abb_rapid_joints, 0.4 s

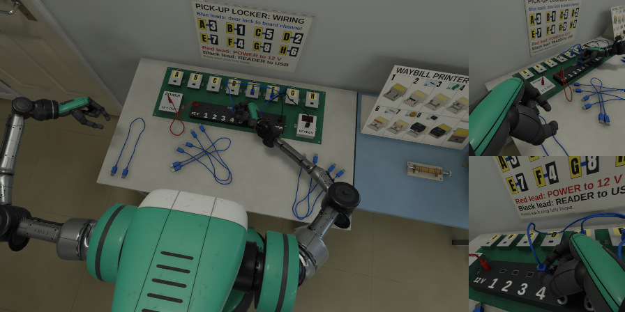R joints 78 40 -92 89 25 -11 112, 625 3 52, 11 81 -58, 99 -4 13, 0, tips 17 38 123, 16 60 125, 7 45 62, -10 43 56, -22 42 51. L joints 77 98 -66 88 143 -74 -26, 423 431 215, -19 -58 -79, -92 38 -6, 9, tips 15 -29 124, 15 -64 126, 7 -43 74, -10 -40 66, -21 -39 59. Torso joints 209. Base. Camera 98 -89 1061, 31 6 -95, 17 -98 0
T_ROB_R: MoveAbsJ [78.2,40.0,-91.7,88.6,25.5,-10.9,112.0], vmax, fine, tool0;
T_ROB_R: g_MoveTo 0.0;
T_ROB_R: Set_thumb [16.9,38.4,122.8];
T_ROB_R: Set_index [16.3,59.5,124.9];
T_ROB_R: Set_middle [6.9,44.6,62.4];
T_ROB_R: Set_ring [-9.7,42.6,55.8];
T_ROB_R: Set_little [-21.8,41.8,50.8];
T_ROB_L: MoveAbsJ [77.0,97.9,-65.5,88.3,143.4,-74.3,-25.7], vmax, fine, tool0;
T_ROB_L: g_MoveTo 9.1;
T_ROB_L: Set_thumb [15.5,-29.3,124.0];
T_ROB_L: Set_index [15.3,-63.8,125.7];
T_ROB_L: Set_middle [6.5,-43.1,74.3];
T_ROB_L: Set_ring [-9.6,-40.1,65.7];
T_ROB_L: Set_little [-21.4,-39.2,59.4];
Set_torso [209.3];
Set_base [0.0,0.0,0.0];

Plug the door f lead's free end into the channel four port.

T_ROB_R: MoveAbsJ [76.3,39.5,-91.3,87.8,24.6,-10.7,111.8], vmax, fine, tool0;
T_ROB_R: Set_thumb [18.6,65.7,109.3];
T_ROB_R: Set_index [21.8,28.7,109.6];
T_ROB_R: Set_middle [6.9,44.4,62.9];
T_ROB_R: Set_ring [-9.9,42.1,55.8];
T_ROB_R: Set_little [-21.3,41.5,51.6];
T_ROB_L: MoveAbsJ [77.1,97.6,-65.3,88.1,143.2,-74.5,-25.4], vmax, fine, tool0;
T_ROB_L: g_MoveTo 9.4;
T_ROB_L: Set_thumb [15.5,-29.0,124.0];
T_ROB_L: Set_index [15.9,-64.4,125.7];
T_ROB_L: Set_middle [6.7,-43.3,74.0];
T_ROB_L: Set_ring [-9.6,-40.1,65.8];
T_ROB_L: Set_little [-20.7,-39.1,59.0];
Set_torso [208.5];
Set_base [-0.1,0.0,0.0];
